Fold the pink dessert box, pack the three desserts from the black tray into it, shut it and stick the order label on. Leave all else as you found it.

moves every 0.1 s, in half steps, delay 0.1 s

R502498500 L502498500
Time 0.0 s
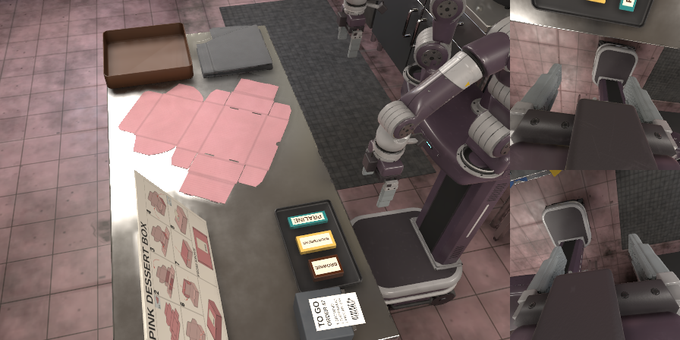C549 R577720575500600499481501598094e634626558 L576724430501600500481500598094e632633453

R502492500 L502492500
R502478500e502482500 L502478500e500482500
R502462500e500464500 L502462500e500464500
R502454500e500454500 L502452500e500454500
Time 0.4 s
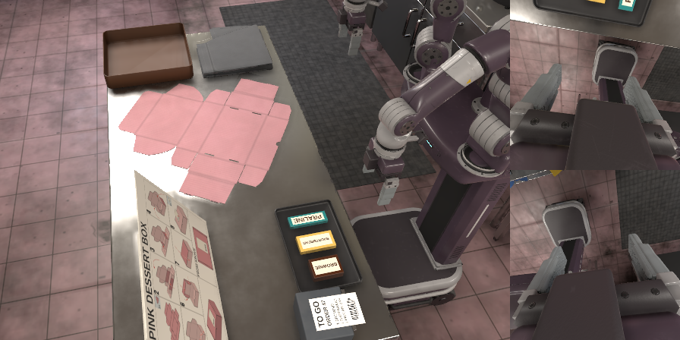C549 R577716575500600499481501598094e634623558 L576720429501600500481500598094e633629453

R502452500e502456500 L502452500e500456500
R502458500e500458500 L502460500e500458500
R502472500e496464502 L502474500e496466498
hold
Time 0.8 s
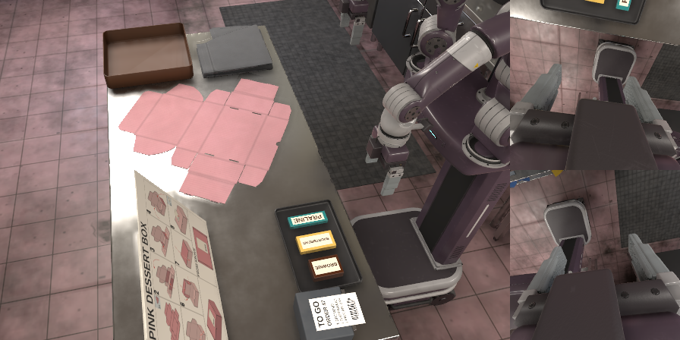C549 R577708575500600499481501598094e634616558 L576712429501600500481500598094e633622453

hold
hold
hold
R502498500
B501498500
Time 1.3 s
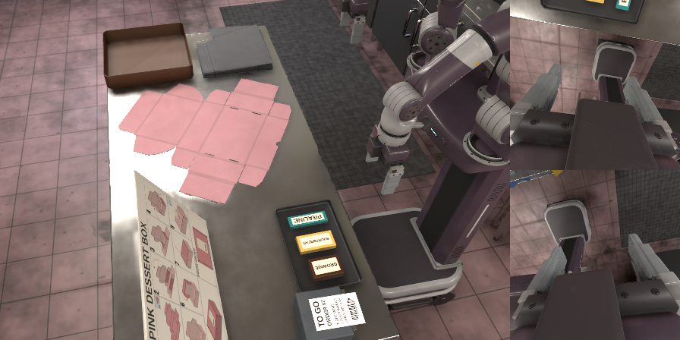C549 R577707575500600499481501598094e634613558 L576712430501600500481500598094e632620453

B505489501
B511477503
B518465505
B523455506
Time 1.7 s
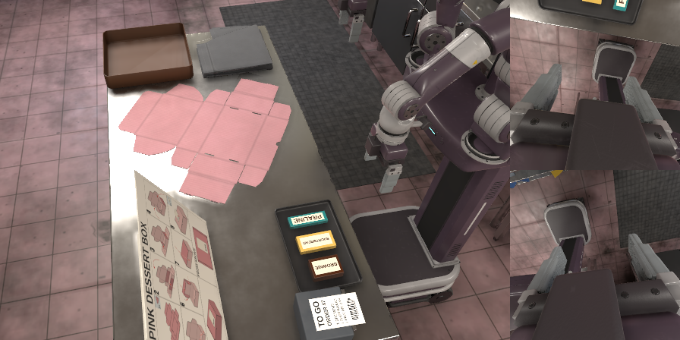C549 R574707579500600500480500598094e627613566 L573712433500600500480500598094e627620460

B526449506
B528445507
B528446507
B526449507
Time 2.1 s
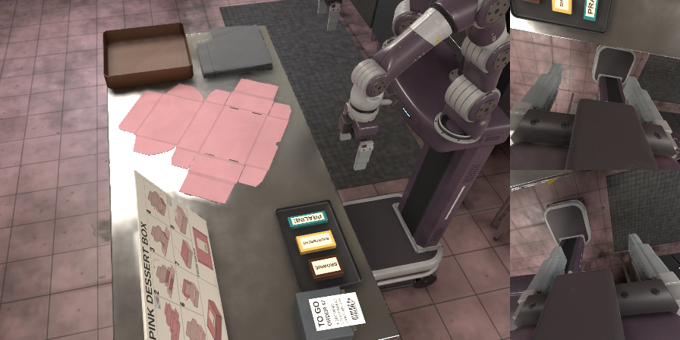C549 R556707599500600499479501598094e611613585 L558712453501600500478500598094e612620479

B523455506
B518464505
B512475503
B506488501
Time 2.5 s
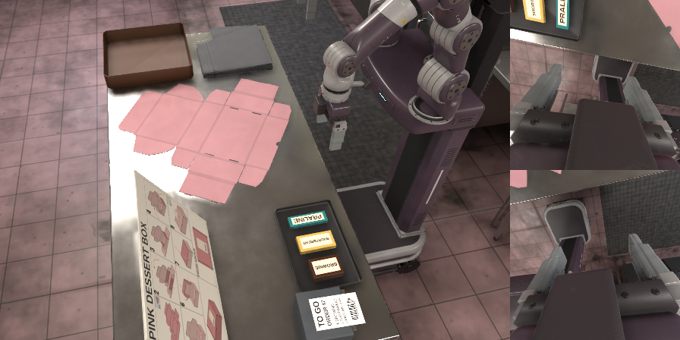C549 R542708613500600499477501597094e600613598 L547712467501600499477501597094e602620493

hold
hold
hold
L498498504
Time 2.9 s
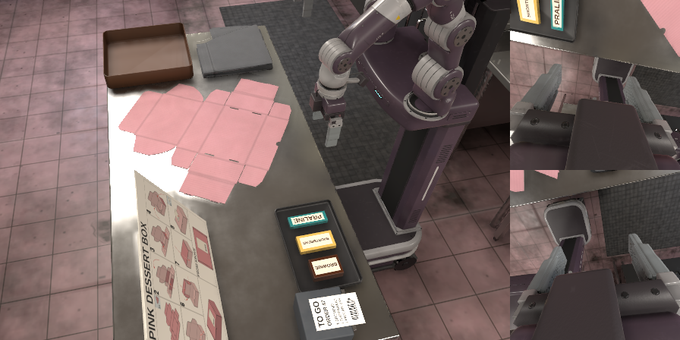C549 R542707613500600499477500597094e599613599 L547712467501600500477500597094e601620493

hold
hold
hold
hold
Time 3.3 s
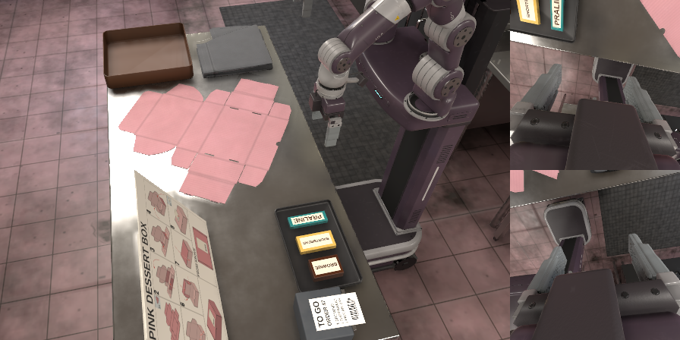C549 R541707614500600499477501597094e598613599 L546712468501600500477500597094e601620493

R496514478498508498496 L479512492502506502489
R489534455496516496489 L451526485502514504470
R481554432495524493500 L422542476503522508500
R475566413495530491492 L403554468505528511479
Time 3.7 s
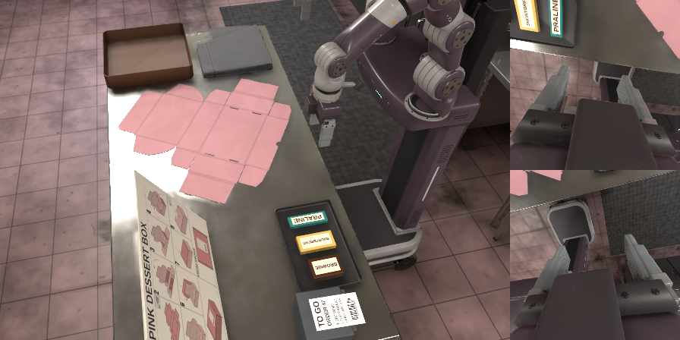C549 R541711609502600498483502598083e595614599 L541714466499600501481499598064e597622491

R472574399493534489500 L391562463505532513500
R472578395491536489492 L387564462503534512478
R475580393491538491500 L385564462502536516500
R474580395491536491496 L385564464504534519486
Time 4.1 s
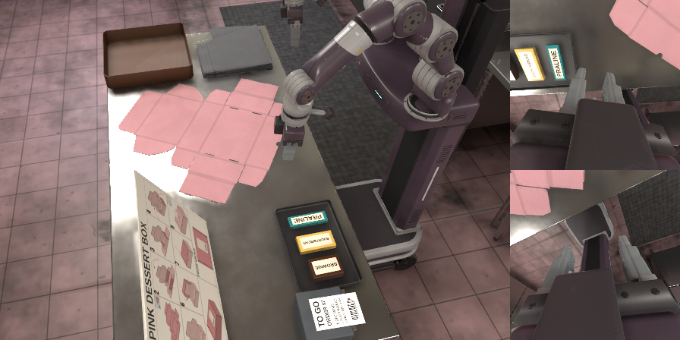C549 R534728586510599493510506599067e573620593 L516729458493600506507495600021e574640480

R476578401491530493500 L394570473502532520500
R477578407492524495500 L410578491502530520495
R478574419494514497500 L450578521501520510500
R481570432496508500500 L485576545502510500500
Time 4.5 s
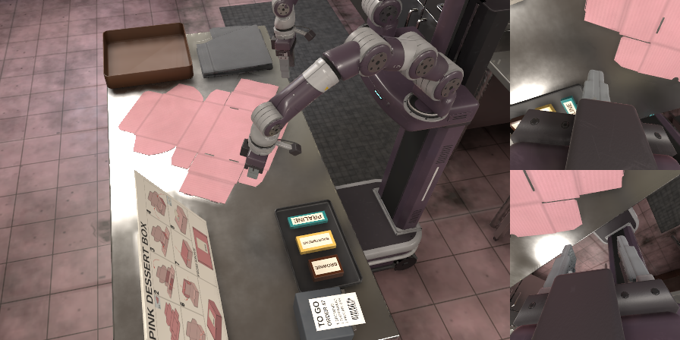C549 R529745566514598488530508595063e557632583 L496745454484598511530494595000e562659475

R484560444 L507564553500502498500
R488548457 L513550548
R494528475 L509526527
L505508511
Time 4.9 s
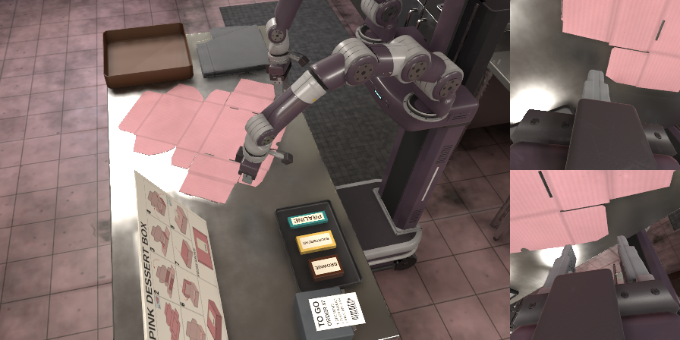C549 R526757555514598487532508594063e550640576 L497758463486598512532493595000e560662478

hold
hold
hold
hold
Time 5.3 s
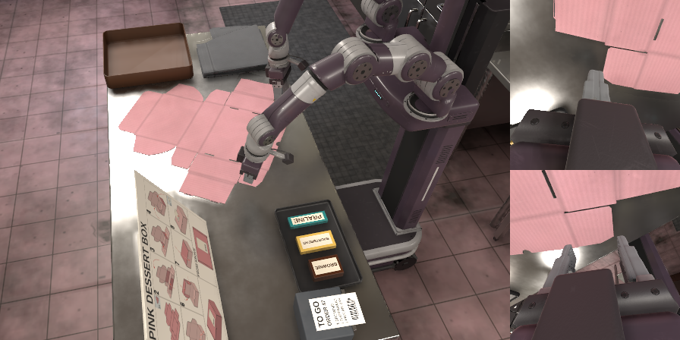C549 R526758554514598486532509594063e550640576 L497758464485598512531493595000e560662478

R502498502 L502496502
hold
hold
hold
R499516506500500500497 L499518506
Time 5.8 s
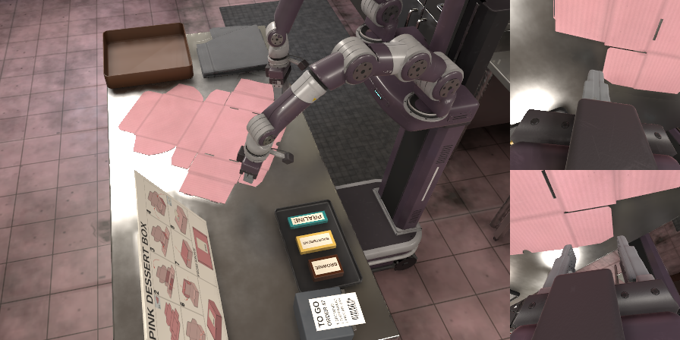C549 R526758555514598486532509594063e550640576 L497758464485598512531493595000e560662478

R497534510 L495538510
R497544512498500500500 L491548509500502498500
R495542510 L491546507
R499536506 L497538506
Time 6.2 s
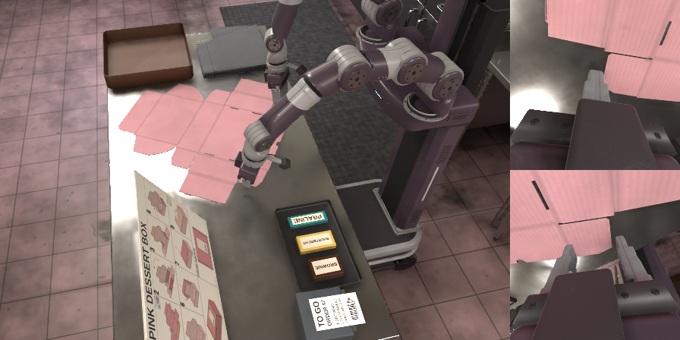C549 R525766556514598485532510594060e545646576 L495767465487598512532493594000e557669478

R502526502 L502528504
R504514500 L502514502
hold
R502506500
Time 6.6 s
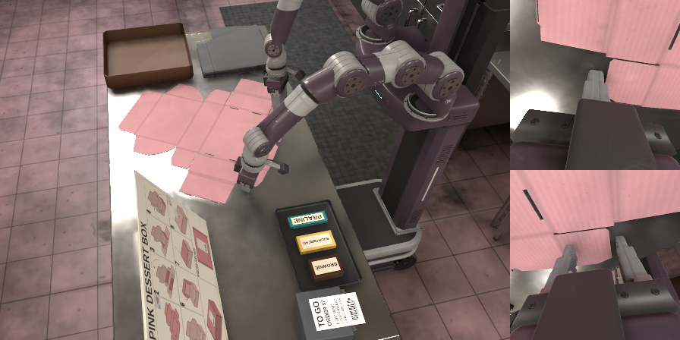C549 R525769557513598486532509594060e544649575 L495771466486598512532493594000e556672478

hold
R502506500498500500497
R502502500 L503500506
R502500500 L505498511
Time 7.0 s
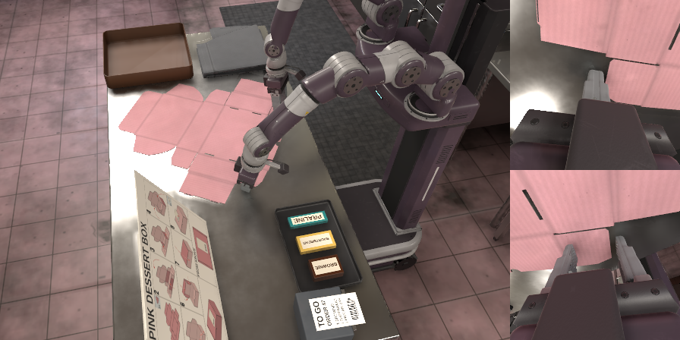C549 R525769557513598486532509594057e544649575 L495771466486598512532493594000e556672478

R502498498498500500497 L505498513
L505498511
R502498498498500500497
R502498502
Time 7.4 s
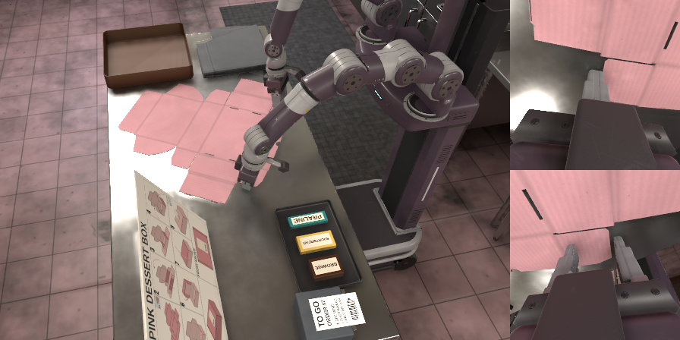C549 R525769557514598486532509594051e544649575 L496771468486598512532493594000e556671479

R501498506498496500497 L512498503502496500500
R503498510500492502500 L524498504502492500500
R502498518500488502497 L543498508500486500500
R503498526500482500500 L561498510498482498500
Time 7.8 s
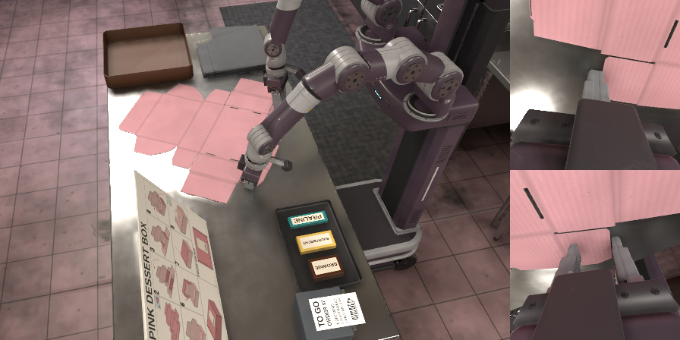C549 R525769559514598486527510596045e544648576 L500771468485598511527493596000e558667480

R501498532500476500497 L579500516499478492500
R498498536500472500500 L590500521498472482500
R496498538500470500497 L596502528498470476500
R494500538500468500500 L599502532499468472500
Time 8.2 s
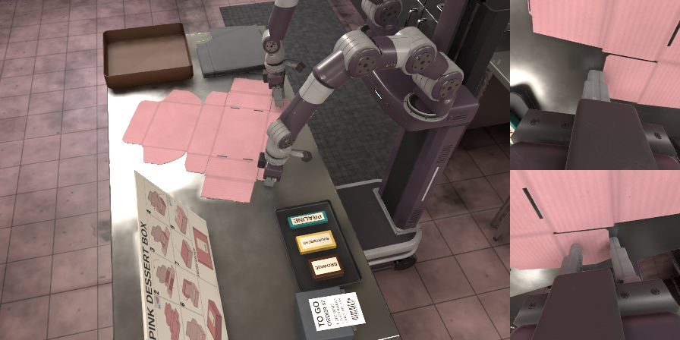C549 R525769566517598489509509599040e542649580 L517771472493599507508493599000e563658482

R495500534500468500497 L599500536501468472500
R493498527500470500500 L593498538502470476500
R492498521500474502497 L577498536504474484500
R494498516500478502500 L563500533503478492500
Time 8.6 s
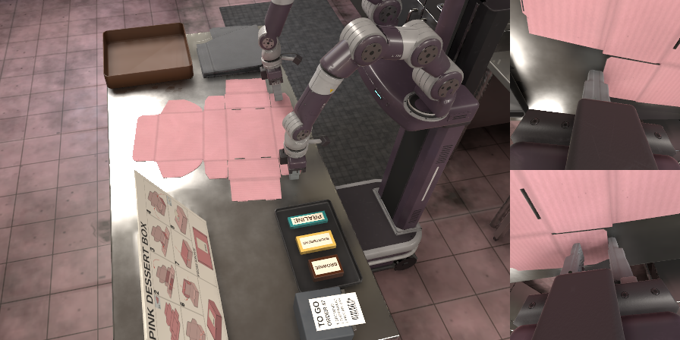C549 R523769573518598493487509599035e541649583 L535771479506600507485493599000e566652485

R497498508498484500497 L546500525502484496500
R498498504498490500510 L532500517502490498500
L517500512
R500498498500498500517 L506500505
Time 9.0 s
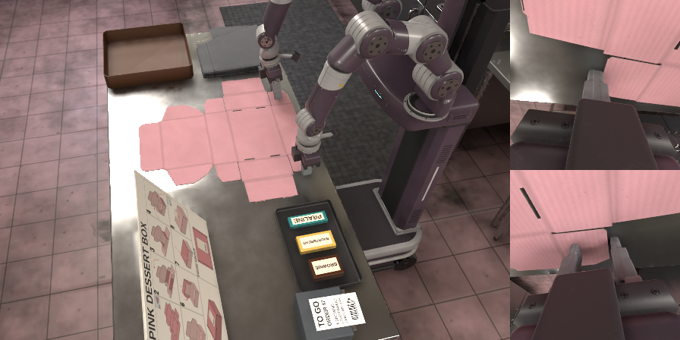C549 R522769574519598495480509597046e541650584 L542771482506599508477494597000e568650487

L503498494
R502496500 L503498486
R502496500
L502496496
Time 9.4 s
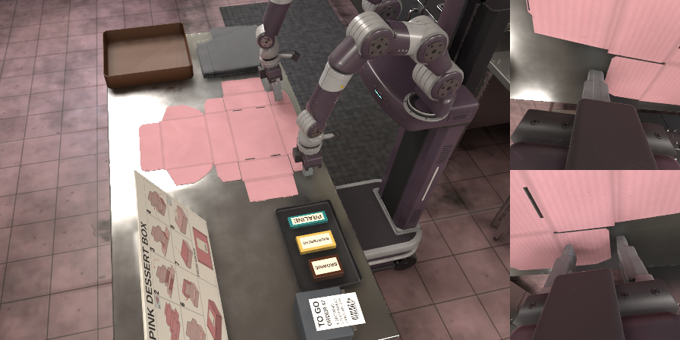C549 R522769574519598495479509597062e541649584 L543771481507599509477493597000e568650486

hold
L502498500
R502494500 L500496500
R500474498500502500500 L500482500
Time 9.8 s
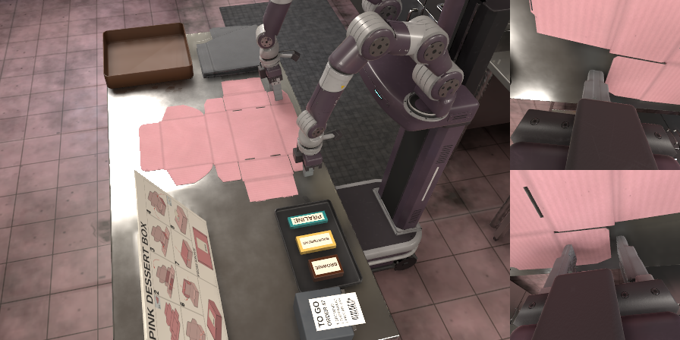C549 R522769574519598495479509597062e541649584 L543770481507599509477493597000e569650485

R495456489500508500505 L502468504500496500510
R482462464500528500500 L500466520498480500500
R464478436502548498510 L494470538498462500516
R452488419502560498500 L491480553496446498500
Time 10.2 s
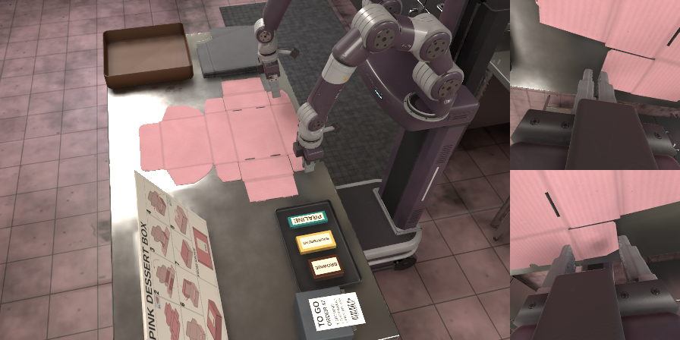C549 R518761567518598492498508600072e543646581 L542764485505599509464494593025e571645489

R448490414500564498505 L488488561496436498515
R450492415500564500500 L487490565496432500500
R450492415500564500504 L489488567496430500515
R452490417500564500500 L489490567496432500500
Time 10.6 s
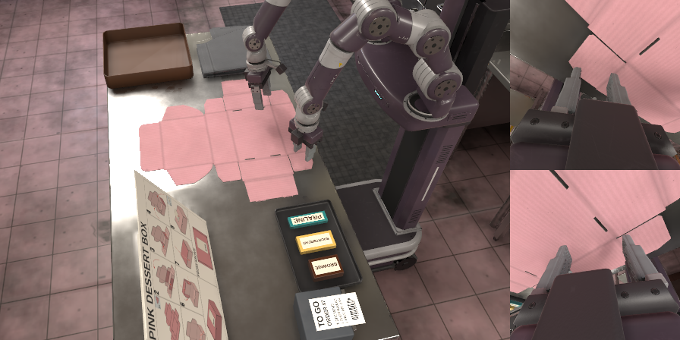C549 R507760548514598486543506590081e542651573 L539762498503600506424498565055e571642498

R450490417502562500505 L489490567496432500516
R448492416502564500500 L489490567496432500500
R448492416500564502505 L489490565496434500514
R450490419500562502500 L490492563496434500500
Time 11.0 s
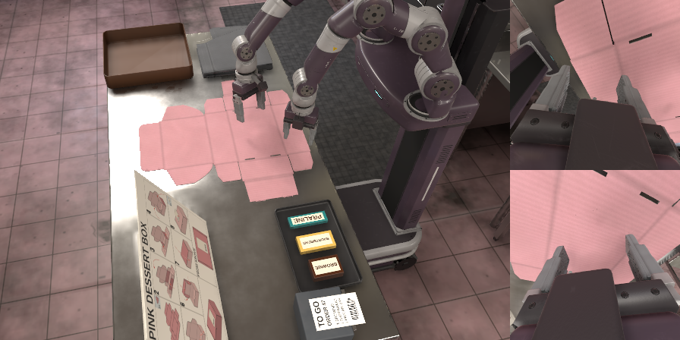C549 R497758531508598483579504561091e541658565 L536760512501600503402500522085e571641508

R452490419500562500503 L490492561496436500509
R457492429500554500500 L491492553498444500500
R464494442500544502500 L494494542498456500500
R481496468500526502500 L498496522500476500500
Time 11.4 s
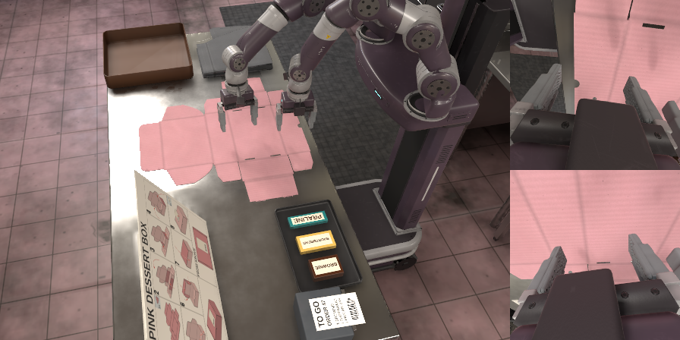C549 R488757517503598483595502530094e540666559 L534759522501600500401501484094e571641514

R495498489 L501496508
hold
hold
R498518500500502502500 L500518496500502502500
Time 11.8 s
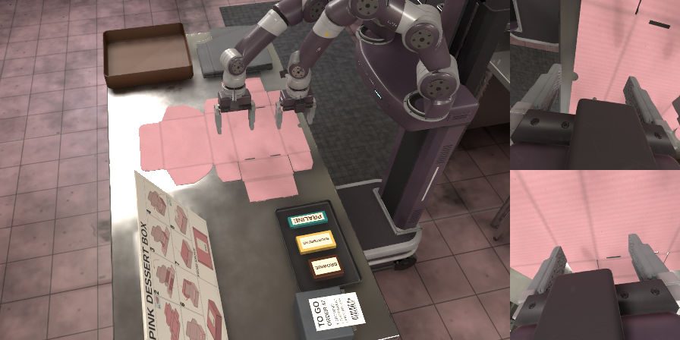C549 R487757514501598482597503523094e539669557 L533758524501600501403501477094e571642516

R494538499500504502500 L499536494500504502500
R492548499 L497544494500504500500
R492544499500502500500 L497542494500504500500
R498538500500502500500 L500536496
